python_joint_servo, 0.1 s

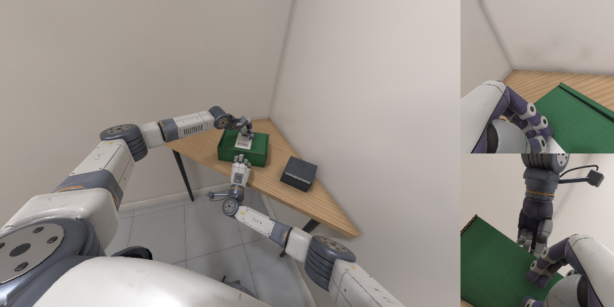R joints 41 -6 -91 62 -71 -73 114, 593 171 51, 93 16 -34, 34 6 94, 16, tips 15 31 124, 24 62 125, 6 63 125, -10 41 66, -21 39 59. L joints 71 42 -79 78 71 -34 33, 711 163 111, 11 -38 -92, -97 18 -18, 0, tips 15 -44 122, 25 -51 126, 4 -50 124, -10 -42 60, -22 -40 54. Torso joints 678. Base. Head 22 45. Camera 124 30 592, 66 26 -71, 37 -93 0
right.servo_j([0.719, -0.104, -1.580, 1.082, -1.233, -1.273, 1.991])
right.gripper.move(0.016)
right.move_thumb(0.015, 0.031, 0.124)
right.move_index(0.024, 0.062, 0.125)
right.move_middle(0.006, 0.063, 0.125)
right.move_ring(-0.010, 0.041, 0.066)
right.move_little(-0.021, 0.039, 0.059)
left.servo_j([1.241, 0.733, -1.379, 1.365, 1.244, -0.597, 0.579])
left.gripper.move(0.000)
left.move_thumb(0.015, -0.044, 0.122)
left.move_index(0.025, -0.051, 0.126)
left.move_middle(0.004, -0.050, 0.124)
left.move_ring(-0.010, -0.042, 0.060)
left.move_little(-0.022, -0.040, 0.054)
torso.move(0.678)
base.move(0.000, 0.000, 0.000)
head.move(0.383, 0.787)

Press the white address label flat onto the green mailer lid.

right.servo_j([0.719, -0.106, -1.579, 1.080, -1.232, -1.272, 1.991])
right.gripper.move(0.017)
right.move_thumb(0.014, 0.031, 0.124)
right.move_middle(0.007, 0.063, 0.125)
left.servo_j([1.211, 0.783, -1.381, 1.475, 1.159, -0.606, 0.681])
left.move_thumb(0.015, -0.044, 0.123)
left.move_index(0.025, -0.049, 0.125)
left.move_middle(0.005, -0.048, 0.125)
left.move_ring(-0.010, -0.041, 0.059)
left.move_little(-0.021, -0.040, 0.054)
